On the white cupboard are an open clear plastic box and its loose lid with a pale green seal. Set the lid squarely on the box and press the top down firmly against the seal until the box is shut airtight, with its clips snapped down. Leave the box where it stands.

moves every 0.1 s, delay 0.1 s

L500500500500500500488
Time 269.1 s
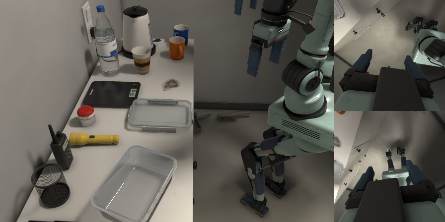C540 R582617555500600500576500565094e655574550 L566609425500600500576500565094e624565470

L495505502503496500500
L487512506507490499465
L475523511513481499500
L464532516518473499478
L457538518521468499500
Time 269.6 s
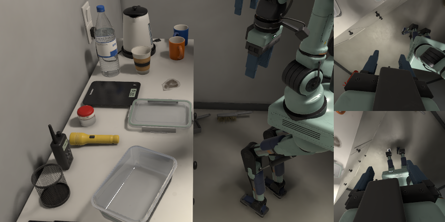C540 R582617555500600500576500565094e655574550 L559616428500599513562490578037e617564468

L454540519522465498479
L453541519523465498500
L453542519523465499491
L452543519523465499500
L452545518523465499495
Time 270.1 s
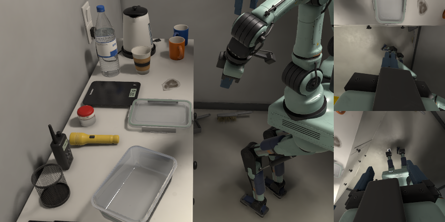C540 R582617555500600500576500565094e655574550 L541632435490591540521463590004e603566462

L451549518523465499500
L451553517523465499500
L451556516523465499500
L451557515522465499500
L457551512519469499500
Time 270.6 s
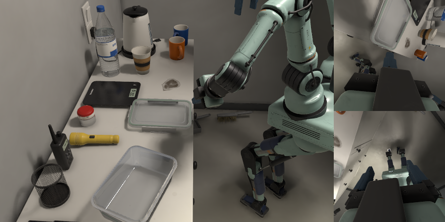C540 R582617555500600500576500565094e655574550 L517656444463572558473432568000e584573454

L467541509515475499500
L479526505510484500500
L490513503
L496504501501497501500
hold
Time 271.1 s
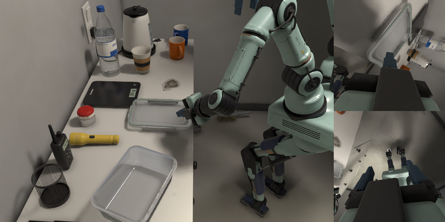C540 R582617555500600500576500565094e655574550 L508668446450564558458423549000e575579451

hold
L499501501
L496509503
L493517506
L492521507
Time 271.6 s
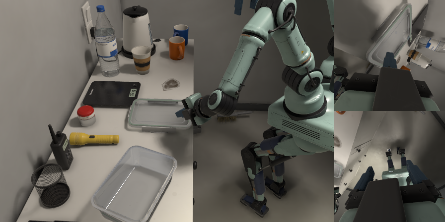C540 R582617555500600500576500565094e655574550 L507670447450564558458423549000e574580451

L494520506
L496517504
L498513503
L497509503
L496510505
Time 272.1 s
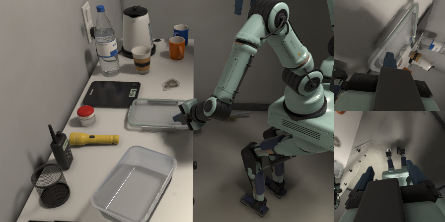C540 R582617555500600500576500565094e655574550 L505676449449564558459423548000e570583450

L495511506
L495512506
L497512505
L498512503
hold
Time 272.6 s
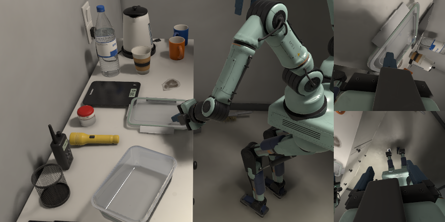C540 R582618555500600500576500565094e655574550 L504678451449564558459423549000e569583450

hold
hold
hold
L505503500
L510503499
L517503499
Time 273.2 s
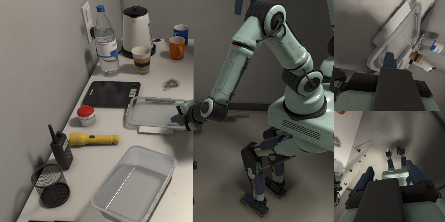C540 R582617555500600500576500565094e655574550 L504678451449564558459423548000e569584450

L521503498
L524503498
L524503497
L521503497
L516503498
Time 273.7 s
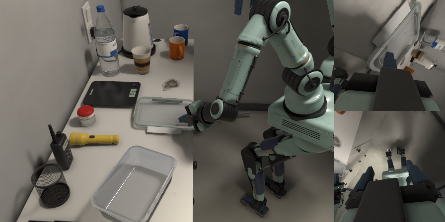C540 R582617555500600500576500565094e655574550 L512678450449563558459423548000e572581450

L510500499
L506495499500500500510
L504485497505500504507
L508480493509499507506
L514481486513499511500
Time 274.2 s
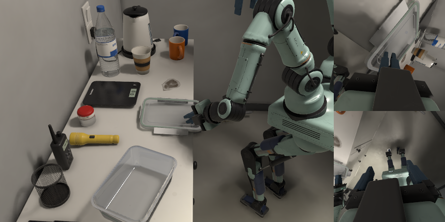C540 R582617555500600500576500565094e655574550 L516676450448561560460421546004e574580450

L523489480514499513513e490514478
L529498476514500513500
L529502475514500513504
L525503478512500511500
L519502483509500508500
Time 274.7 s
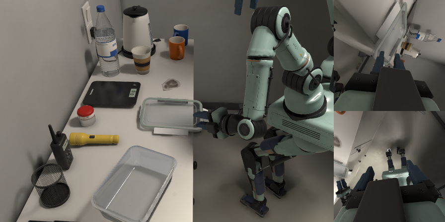C540 R582617555500600500576500565094e655574550 L526672441438537569475407528030e568589439

L511501490505500505500
L505500496
hold
hold
L500504501504500502505
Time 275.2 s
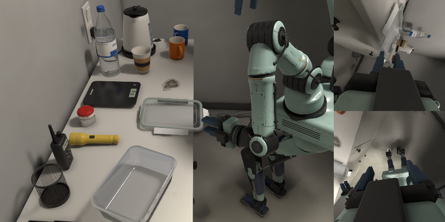C540 R582617555500600500576500565094e655574550 L530673437436529571481404522030e567592435

L500508501507500505500
L500514501512500509500
L500517500515499512500e491542465
L500520501518499514500e497547457
L499519501518499514500e504546456
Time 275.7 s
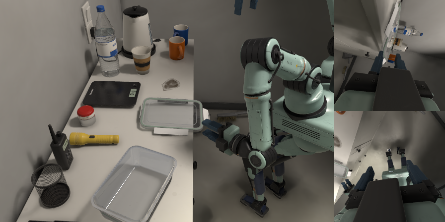C540 R582618555500600500576500565094e655574550 L530678438434508574494400505035e563605424

L494513507514499511500e505534468
L488507514509499507497e505519482
L486502516e504505493
L488500514501500501500e503499498
hold
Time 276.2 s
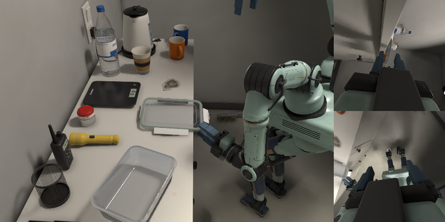C540 R582617555500600500576500565094e655574550 L526682443433491574504400491032e565614416

hold
hold
L500500500500500500468
hold
hold
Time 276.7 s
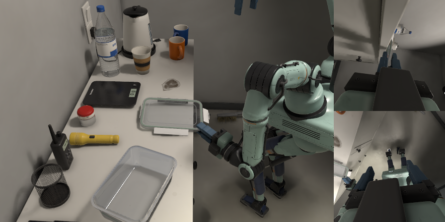C540 R582617555500600500576500565094e655574550 L525682443433491574505400491004e565614416

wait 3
L500489500498500499500
L500475500495500497500
L500457500494500497500
L499445500495500498500
L498438497497498499500
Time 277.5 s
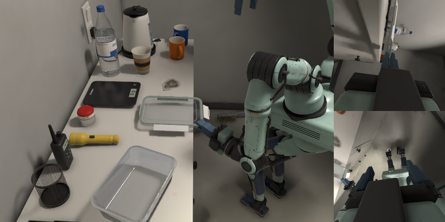C540 R582617555500600500576500565094e655574550 L525672443433497574501400497004e568600423

L495438491498495499500
L488448479499487499500
L481461466499479499500
L475476456500473499500
L474485452500471499500
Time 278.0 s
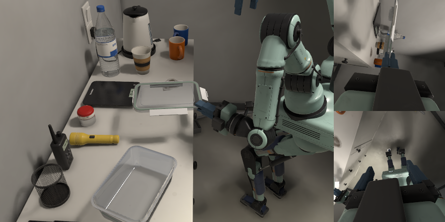C540 R582617555500600500576500565094e655574550 L521650436421501562499400500004e576584436

L474493450500470499500
L475496450499470499500
L476499450499470499500
L476501450499470499500
L477505450500470499500
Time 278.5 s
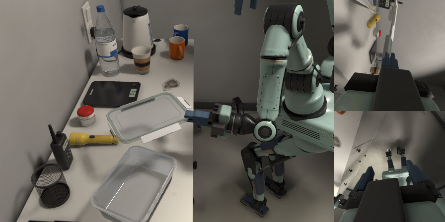C540 R582617555500600500576500565094e655574550 L510647414402503522497400500004e578581440

L477508450500470499500
L478511450500470499500
L479512451499471499500
L483511460499476499500
L488509470500482499500e494506495
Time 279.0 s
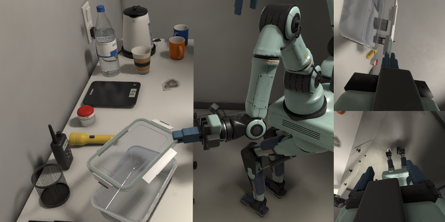C540 R582617555500600500576500565094e655574550 L500650392403504478496400499004e574584440

L493506483500489499500
hold
hold
hold
hold
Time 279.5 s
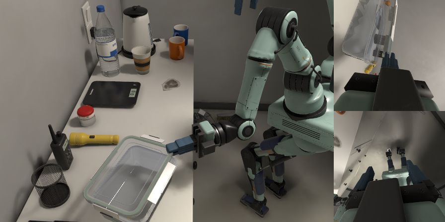C540 R582617555500600500576500565094e655574550 L498652386406505465495400498004e573584439

L500506501
L501511501500500499500
L502516501
L502516501500500499500
L502514501
L502510501
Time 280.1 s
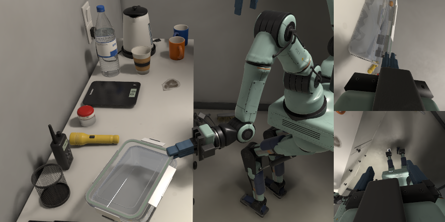C540 R582617555500600500576500565094e655574550 L498657387406507465494400498004e571587437

L503506501
L504502502500500500510
L503500501500500500509
hold
L501500500
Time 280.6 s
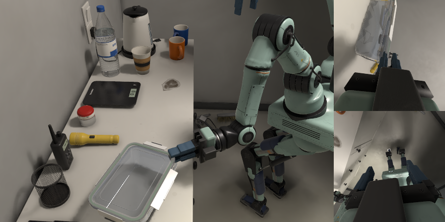C540 R582617555500600500576500565094e655574550 L499659387406507465493400498013e571588436

L500500500501500499500
L500499500503500493500
L499499500506500486505
L499498500508500480500
L499498500509500478504
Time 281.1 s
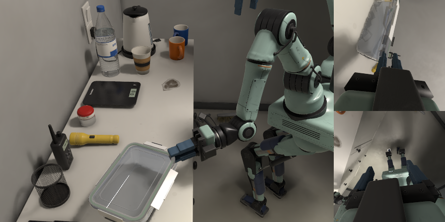C540 R582617555500600500576500565094e655574550 L499659388408521466480402492018e574583441

L499498499508500477500
L500499500508500477504
L503499501507500479500
L506498502507500481504
L508496502505499485500
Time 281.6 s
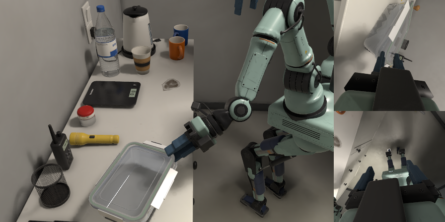C540 R582617555500600500576500565094e655574550 L499659388420553471450415482031e580577448

L508495502504499489504
L508493503504500490500
L507491503504500490513
L505492502505500487500
L503494501506500485514
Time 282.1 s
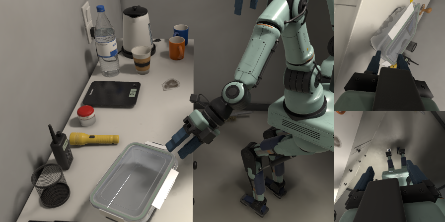C540 R582617555500600500576500565094e655574550 L503655389430567475437426477048e583574452

L500497500507500483500
L499499499507500481513
L497501498507500480500
L495502496507500479514
L492504495507499479500
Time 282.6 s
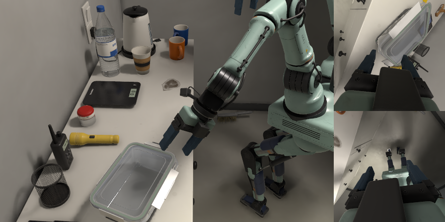C540 R582617555500600500576500565094e655574550 L501654389451586483420448471089e579577448

L489506494507499479506
L490506495506499482500
L492505496505500486500
L495502498503500491500e488517485
hold
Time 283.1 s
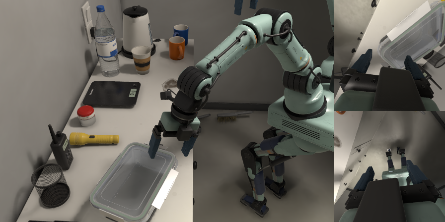C540 R582617555500600500576500565094e655574550 L498656387474596491410473467094e570587439

L499500499
hold
hold
L500501500
L500507500
L501514500
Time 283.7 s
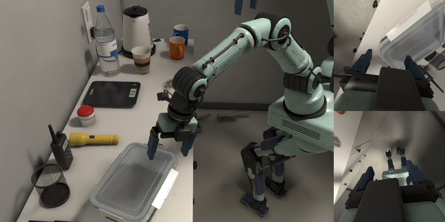C540 R582617555500600500576500565094e655574550 L497657387476597491409474467094e569588438

L500519500
L499519500
L499517500
L499515500
L500513500
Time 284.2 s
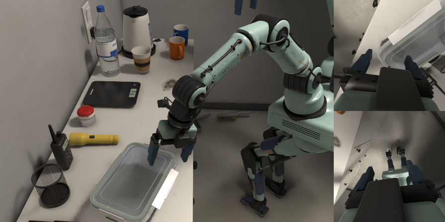C540 R582617555500600500576500565094e655574550 L497664387475597491409474467094e568590438

L500511500500500500494
L501512501
L501513501501500498490
L503513501
L504514502502500496493
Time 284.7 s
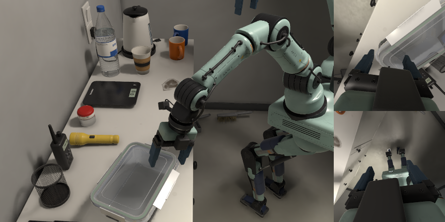C540 R582617555500600500576500565094e655574550 L497665386472595489410470467084e569589438

hold
L505514502503500495490
hold
L504510501
hold
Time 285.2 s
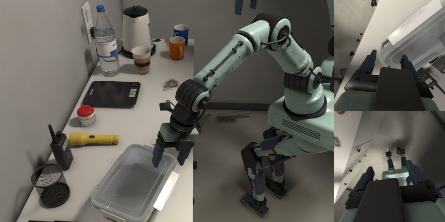C540 R582617555500600500576500565094e655574550 L497666387473596490410471467071e569589438

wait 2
L505502502501500496506
L506492502501500496512
L505476502501500497500
L500462499500500500467
L490466492498500506500
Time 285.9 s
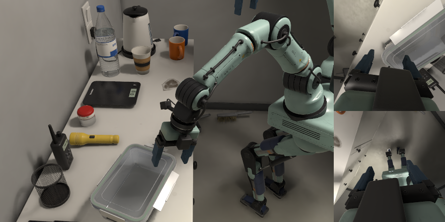C540 R582617555500600500576500565094e655574550 L499661387475596491410473467081e570587439

L479479483496500512460
L470490476494500516460
L467494474493500518475
L466497475493500518500
L466501475494500516500
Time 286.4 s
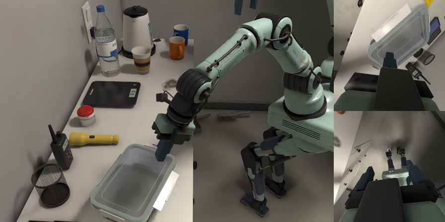C540 R582617555500600500576500565094e655574550 L489653379457589484416455469000e570589437

L465510478496500511500
L467519483498500506500
L477523491
L488521496
L497517499
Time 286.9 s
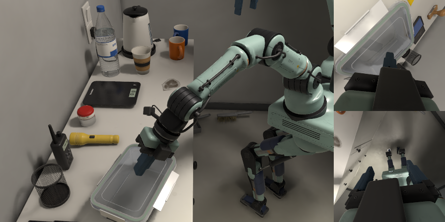C540 R582617555500600500576500565094e655574550 L476659372447582481423443471000e564599430

L500515500
L500513500
L500515500
L500516500
hold
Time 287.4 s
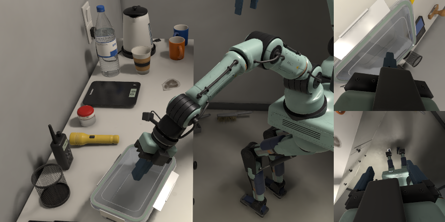C540 R582617555500600500576500565094e655574550 L476661372445581479424441472000e564599430

hold
L500504500
L502493500
L512485499502501496500
L525479497502503494500
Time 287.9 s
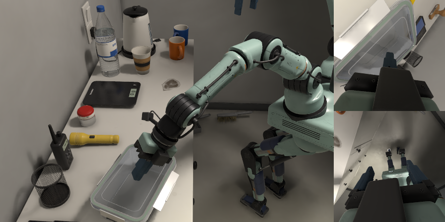C540 R581618555500600500576500565094e655574550 L476660372447582481423443472000e564598431

L540483495502505491500
L549493493503507489500
L553501492504507488500e518487494
L552505492504507488500
L542516494503506490500
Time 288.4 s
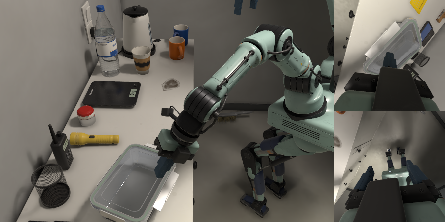C540 R582617555500600500576500565094e655574550 L496656369458590489413456477000e571592430

L528528496502504493500
L512532499
L501526501
L496516503
L495510503
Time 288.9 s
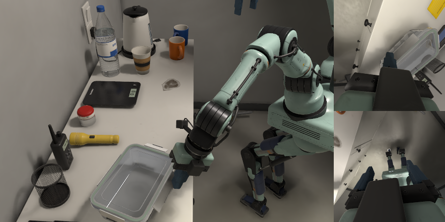C540 R582617555500600500576500565094e655574550 L502667368463593492410462479000e572593428

L496505502
L498501500
L503492498
L508483497
L507471500
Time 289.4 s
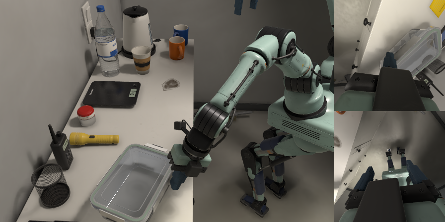C540 R582617555500600500576500565094e655574550 L502666368463593491410462479000e572593428

L503465507500498500500
L495472521500495500500
L491485534500492500500
L488496542500491500500
L488500545500490500500
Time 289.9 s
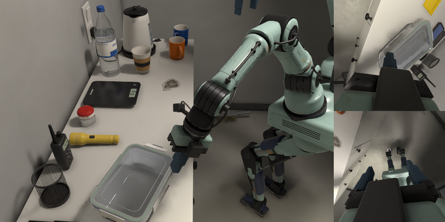C540 R582617555500600500576500565094e655574550 L501656378464593489412462472000e573586437

L488501546500490499500
L488501546500489499500
L488501546500490500500
L488503544500490500500
L491515534500493500500
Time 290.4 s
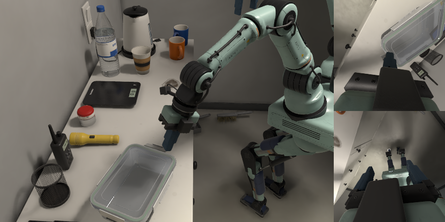C540 R582617555500600500576500565094e655574550 L496657397466593483417462459000e575580447

L494527521501495500500
L497531508
L497525499
L497515495
L497510494
